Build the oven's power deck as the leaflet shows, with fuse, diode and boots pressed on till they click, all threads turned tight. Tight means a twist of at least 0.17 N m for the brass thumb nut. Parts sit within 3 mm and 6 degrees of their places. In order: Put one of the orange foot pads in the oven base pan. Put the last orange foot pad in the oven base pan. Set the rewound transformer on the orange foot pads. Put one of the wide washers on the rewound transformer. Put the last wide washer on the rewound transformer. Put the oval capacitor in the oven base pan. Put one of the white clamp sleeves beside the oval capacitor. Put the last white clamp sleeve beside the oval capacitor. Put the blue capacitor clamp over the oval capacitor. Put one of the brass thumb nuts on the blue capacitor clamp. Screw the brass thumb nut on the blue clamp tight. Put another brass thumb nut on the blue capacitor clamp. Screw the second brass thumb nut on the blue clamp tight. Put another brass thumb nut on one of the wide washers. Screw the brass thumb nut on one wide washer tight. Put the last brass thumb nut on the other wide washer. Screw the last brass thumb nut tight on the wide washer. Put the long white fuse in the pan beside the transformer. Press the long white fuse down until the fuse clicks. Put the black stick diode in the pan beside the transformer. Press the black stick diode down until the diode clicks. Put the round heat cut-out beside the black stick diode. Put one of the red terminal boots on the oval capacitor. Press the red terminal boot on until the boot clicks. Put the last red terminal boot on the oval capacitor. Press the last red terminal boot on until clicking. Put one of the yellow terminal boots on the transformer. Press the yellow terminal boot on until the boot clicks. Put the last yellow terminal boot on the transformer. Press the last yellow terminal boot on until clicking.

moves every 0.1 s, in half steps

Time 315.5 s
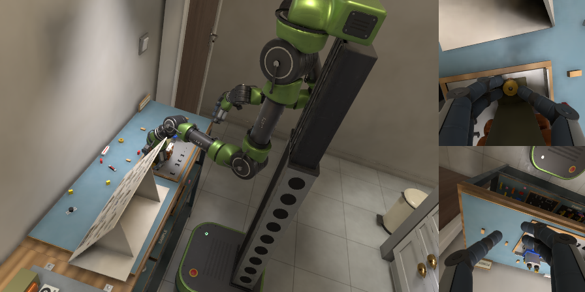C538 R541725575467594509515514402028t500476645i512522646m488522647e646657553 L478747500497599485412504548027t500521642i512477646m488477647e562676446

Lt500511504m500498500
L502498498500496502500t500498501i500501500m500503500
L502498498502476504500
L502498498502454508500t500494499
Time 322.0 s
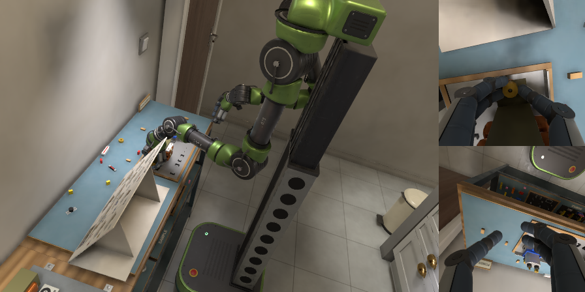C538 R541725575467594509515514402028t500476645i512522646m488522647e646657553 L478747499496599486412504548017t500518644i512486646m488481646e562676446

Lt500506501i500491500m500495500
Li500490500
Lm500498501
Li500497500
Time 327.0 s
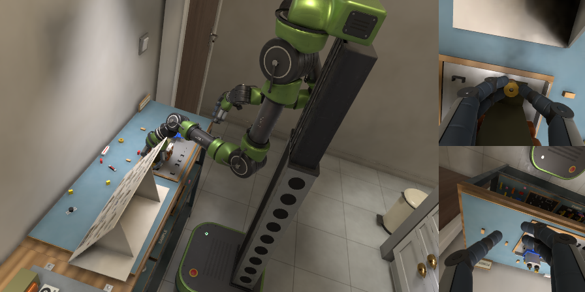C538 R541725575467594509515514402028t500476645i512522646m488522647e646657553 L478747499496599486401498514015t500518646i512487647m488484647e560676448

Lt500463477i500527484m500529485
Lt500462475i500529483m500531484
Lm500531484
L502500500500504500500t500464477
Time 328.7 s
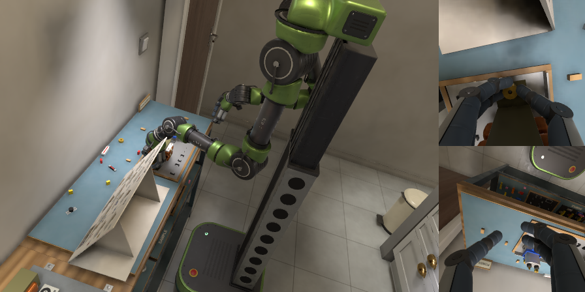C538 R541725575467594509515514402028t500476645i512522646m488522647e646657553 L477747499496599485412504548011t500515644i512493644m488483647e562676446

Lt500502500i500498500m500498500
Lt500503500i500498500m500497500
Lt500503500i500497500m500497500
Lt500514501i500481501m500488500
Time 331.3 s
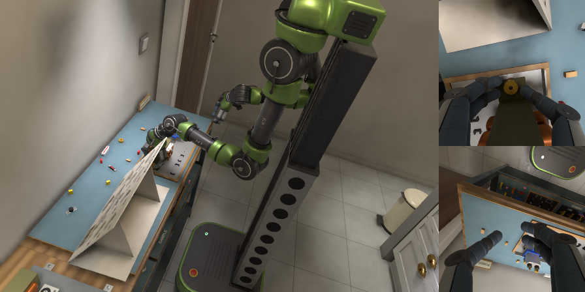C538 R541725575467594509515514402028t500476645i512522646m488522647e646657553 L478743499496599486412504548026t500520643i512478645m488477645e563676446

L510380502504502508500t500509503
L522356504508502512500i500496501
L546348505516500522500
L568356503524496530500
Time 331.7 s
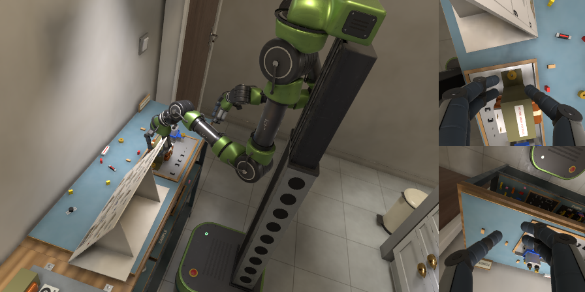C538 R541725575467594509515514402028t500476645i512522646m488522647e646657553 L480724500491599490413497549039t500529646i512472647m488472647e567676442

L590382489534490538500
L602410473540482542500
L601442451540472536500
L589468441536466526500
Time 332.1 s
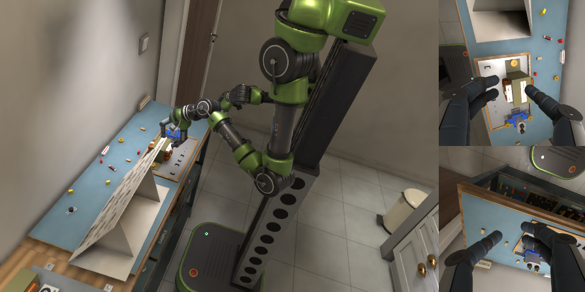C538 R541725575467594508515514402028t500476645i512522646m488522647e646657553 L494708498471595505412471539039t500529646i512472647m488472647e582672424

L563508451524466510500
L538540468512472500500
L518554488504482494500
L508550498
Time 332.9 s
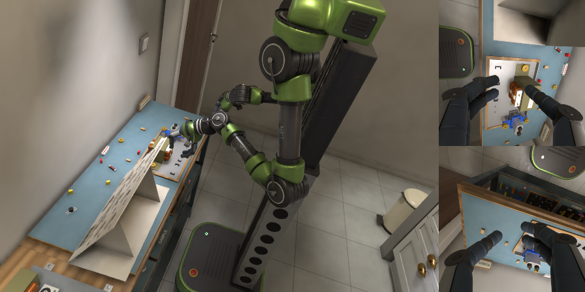C538 R541725575467594509515514402028t500476645i512522646m488522647e646657553 L502715491467594509408466520039t500529646i512472647m488472647e586667412

hold
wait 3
L498500502
hold
hold
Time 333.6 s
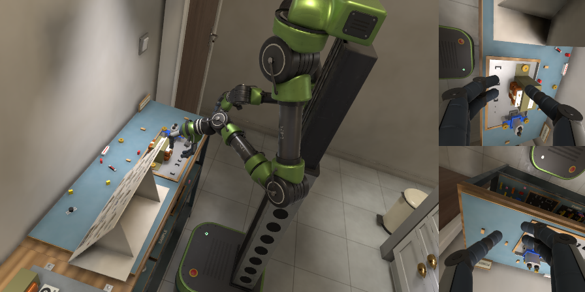C538 R541725575467594509515514402028t500476645i512522646m488522647e646657553 L502715492467594509408466520039t500529646i512472647m488472647e586667412

hold
hold
B500505499
B500512497
B500514497
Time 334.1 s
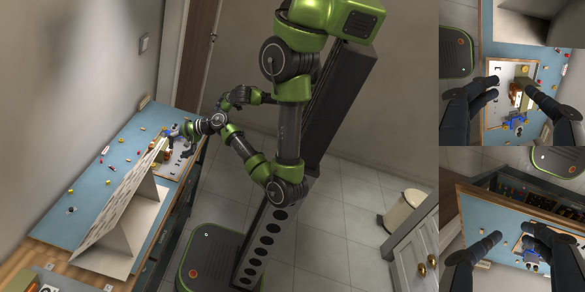C538 R541725574467594508515514402028t500476645i512522646m488522647e646657550 L502715490467594509408466520039t500529646i512472647m488472647e585667410

hold
hold
hold
hold
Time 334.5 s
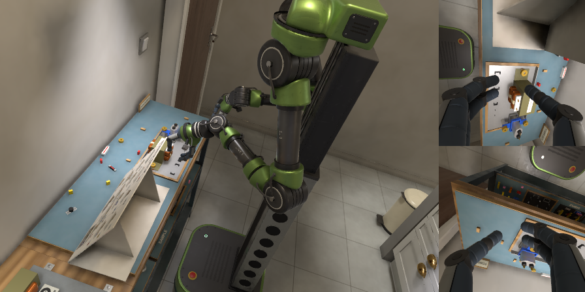C538 R540725571467594509515515402028t500476645i512522646m488522647e645657548 L501715488467594510408466520039t500529646i512472647m488472647e584667408

hold
hold
hold
hold
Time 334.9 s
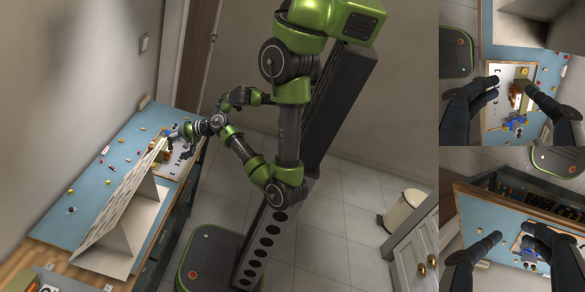C538 R540725572467594509514514402028t500476645i512522646m488522647e645657549 L501715489467594509408466520039t500529646i512472647m488472647e584667409

L500500498
hold
hold
hold
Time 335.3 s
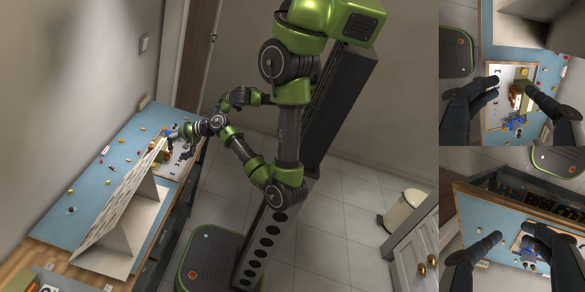C538 R540725571467594509514514402028t500476645i512522646m488522647e645657548 L501715488467594509408466520039t500529646i512472647m488472647e584667408

hold
hold
R500502498 L500502498
R500512500e500512500 L500512498e500512500
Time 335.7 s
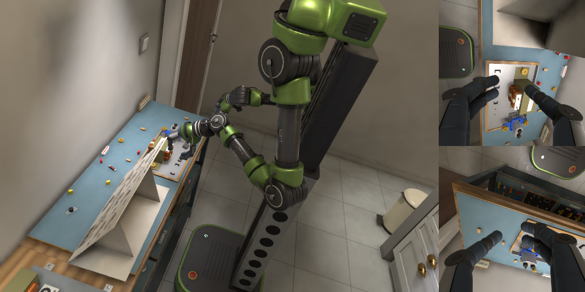C538 R540725571467594509514514402028t500476645i512522646m488522647e645657548 L501715488467594510408466520039t500529646i512472647m488472647e584667408

R500528500e500530500 L500528500e500530500
R500548500e500548500 L500548500e500546500
R500564500e498558500 L500564500e500556500
R500570500e498560500 L500570500e500560500
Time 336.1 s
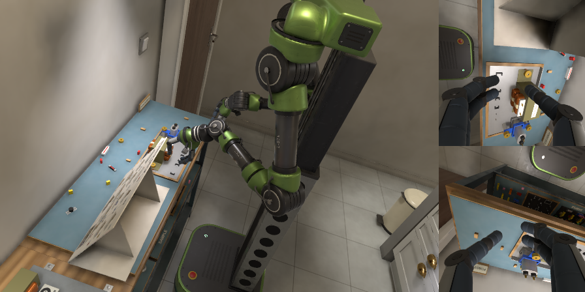C538 R540732572467594509514514402028t500476645i512522646m488522647e645662549 L501722488467594510408466520039t500529646i512472647m488472647e584672408

R500566500e498560500 L500566500e500560500
R500562500e500560500 L500562500e500560500
R500558500e500560500 L500560500e500560500
R500560500e500560500 L500560500e500560500
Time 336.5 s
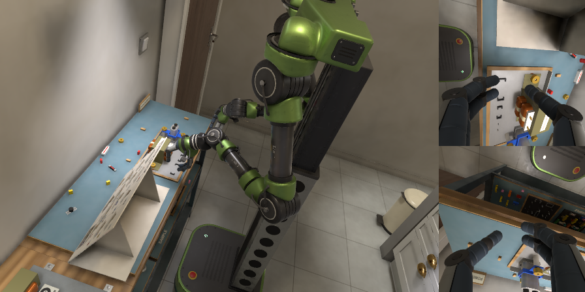C538 R540742572467594509514514402028t500476645i512522646m488522647e645672548 L501732488467594510408466520039t500529646i512472647m488472647e584682408

R500554500e500558500 L500554500e500560500
R500540500e502552500 L500540500e500554500
hold
R500510500 L500510500
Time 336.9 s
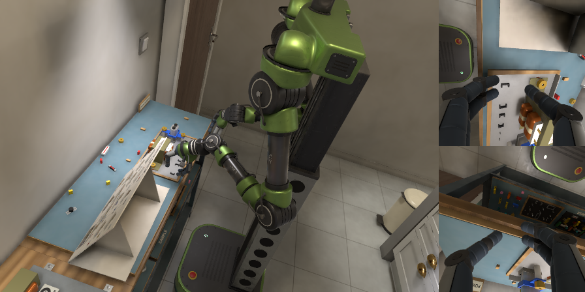C538 R540748572467594509515514402028t500476645i512522646m488522647e645680548 L501738488467594509408466520039t500529646i512472647m488472647e584690408

hold
hold
hold
hold
R500484500 L500488496t500493500i500507500m500507500
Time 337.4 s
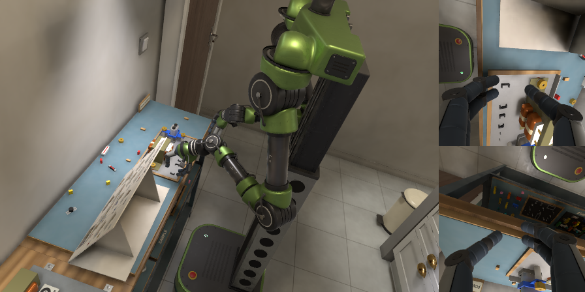C538 R540749572467594509514514402028t500476645i512522646m488522647e645680548 L501739488467594509408466520039t500529646i512472647m488472647e584691408

R498464500 L502476490500498500500t500488500i500512500m500512500
R494434496 L504464470502492494500t500496499i500503499m500503499
R484410492500500498500 L508462446502484488500t500483494i500513496m500513496
R450394480498498492500 L512462416504472480500t500497500i500502500m500502500
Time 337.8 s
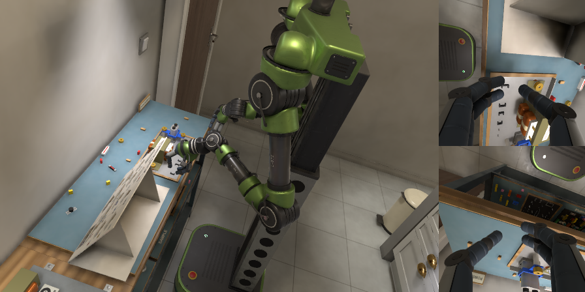C538 R540741571467594509514514402028t500476645i512522646m488522647e646680549 L502734485469595509407468517021t500519644i512481646m488481646e587690408

R412394468498496486500 L515466392504462474500t500484495i500512497m500513497
R372412455496494480500 L517468378504454470500t500503503i500499502m500499502
R346438445494492474500 L517472370502452470500t500494498i500505499m500506499
R330462441494492472500 L515476372500452470500t500507503i500497502m500496502
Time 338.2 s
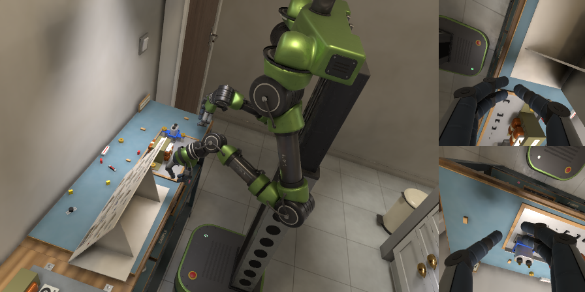C538 R524727566475597507518512402028t500476645i512522646m488522647e625692552 L504729468481598506402481496008t500511644i512487645m488487646e599686412

R322478441494492472500 L515480378498452470500
R320488441494492476500 L515482394498456472500
R320494443494492478500 L514484412496462476500
R322500443494492480500 L512488436496472482500
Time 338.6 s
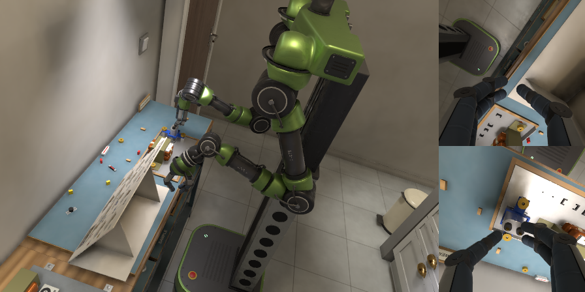C538 R494725556490599503524505403028t500476645i512522646m488522647e588700549 L507726449496600502405497470014t500516645i512485646m488485647e607686426

R322504443496494482500 L508492456496480488500
R324508441496494486500 L504496474
R324512441496496488500
R326520441
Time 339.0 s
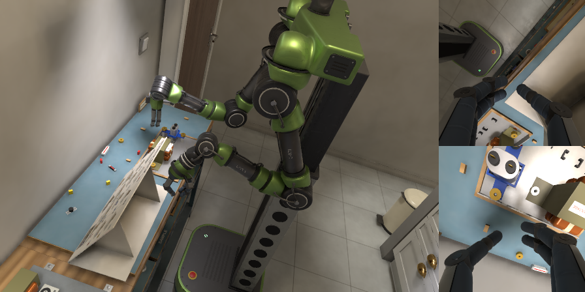C538 R467727547499600501527501404028t500476645i512522646m488522647e557694544 L507726445500600501407500464014t500516645i512485646m488485647e606688431

R328528443
R340544445
R358560449 L504500500
R398576461
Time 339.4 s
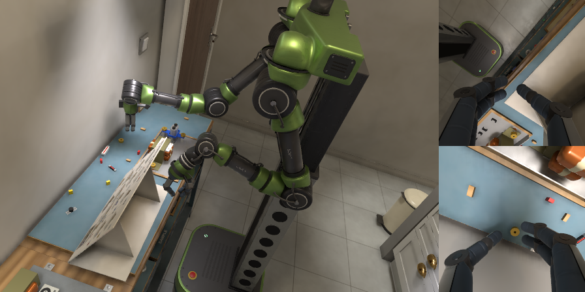C538 R442734538501600501527500404028t500476645i512522646m488522647e533681538 L507726444500600501407500464014t500516645i512485646m488485647e606688432

R436584474
R470576488
R490560496
R498536500
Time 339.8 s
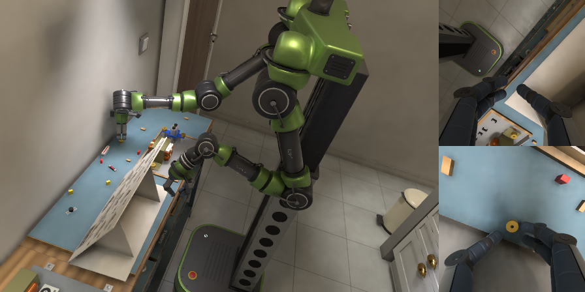C538 R436745536501600500527500404028t500476645i512522646m488522647e524673536 L508726444500600501407500464014t500516645i512485646m488485647e607687431

hold
hold
R502502500
hold
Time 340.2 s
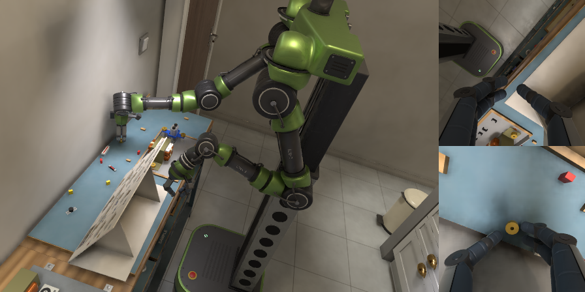C538 R436746536500600500527500404028t500476645i512522646m488522647e524673536 L508726444500600501407500464014t500516645i512485646m488485647e607687432

hold
hold
hold
L504498500
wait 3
R504508504
R506516506500498498500
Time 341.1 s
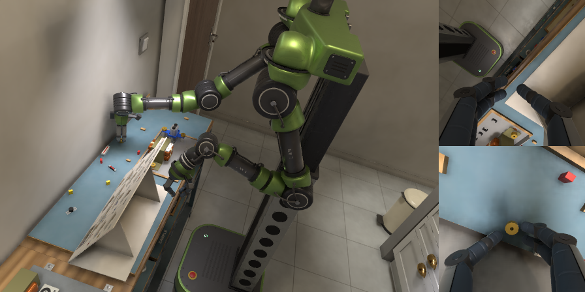C538 R436747536500600500527500404028t500476645i512522646m488522647e524673536 L508726444500600501407500464014t500516645i512485646m488485647e607687432

R506522506
R504522504
R502518502
R502514500
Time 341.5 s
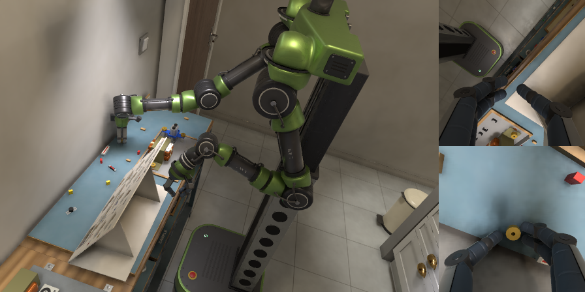C538 R436750536501600500528500404028t500476645i512522646m488522647e523672536 L508726444500600501407500464014t500516645i512485646m488485647e607687432

hold
hold
hold
Rt500503500i500496500m500496500
R502500502t500504500i500495500m500495500
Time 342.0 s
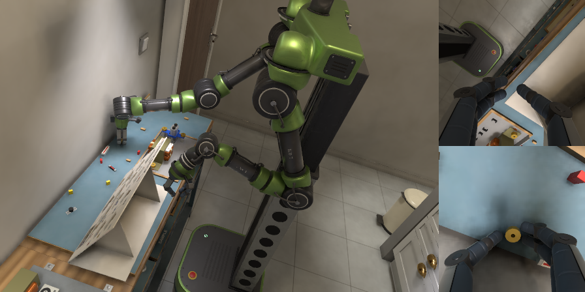C538 R436751536501600500528500404028t500477645i512522646m488522646e522671536 L508726444500600501407500464014t500516645i512485646m488485647e607687432

Rt500504500
Rt500504500i500495500m500495500
Rt500504500i500495500m500495500
Rt500504500i500495500m500495500
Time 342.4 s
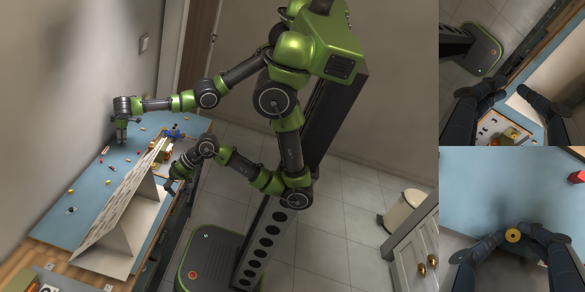C538 R436751536501600500528500404018t500481645i512516647m488518647e522671536 L508726444500600501407500464014t500516645i512485646m488485647e607687432

Rt500499500i500500499m500494500
Rt500501500i500499500m500498500
Rt500509497i500493497m500493497
Rt500517493i500487496m500488495
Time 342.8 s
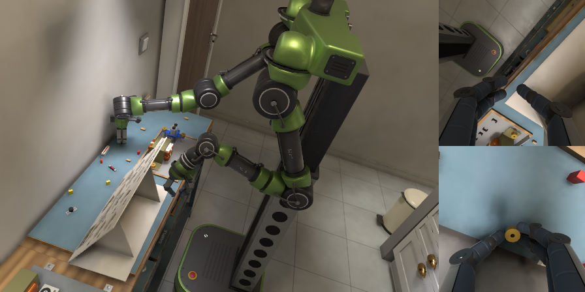C538 R436751536501600500528500404016t500482645i512515647m488516647e522671536 L508726444500600501407500464014t500516645i512485646m488485647e607687432

Rt500521490i500483493m500483493
hold
Rt500518492i500484493m500483493
hold
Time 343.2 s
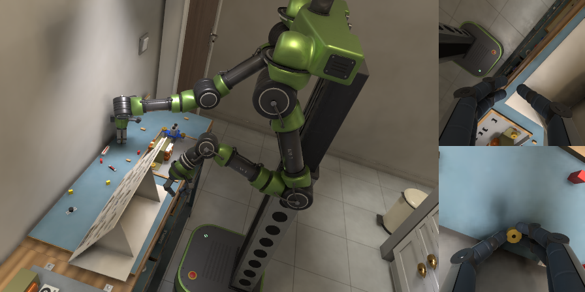C538 R436751536501600500528500404012t500485644i512514646m488516647e522671536 L508726444500600501407500464014t500516645i512485646m488485647e607687432

hold
R504486500
R504470500
R510442500500498500500
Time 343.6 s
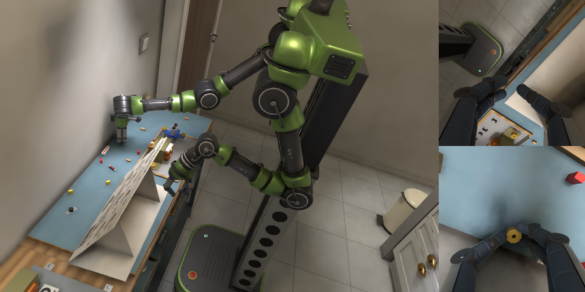C538 R436749536501600500528500404012t500485644i512514646m488516647e523672536 L508726444500600501407500464014t500516645i512485646m488485647e607687432

R520420498500494500500
R546406498500476500500
R576404496498454498500
R604414499498432498500
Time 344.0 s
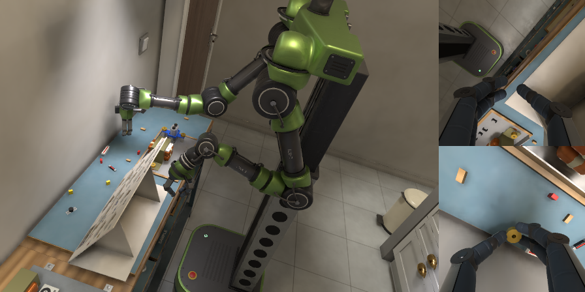C538 R443736536501600500540500409012t500485644i512514646m488516647e532680537 L508726444500600501407500464014t500516645i512485646m488485647e607687432

R624424501500418498500
R634440503500408498500
R638454505500404498500
R642470505500404500500
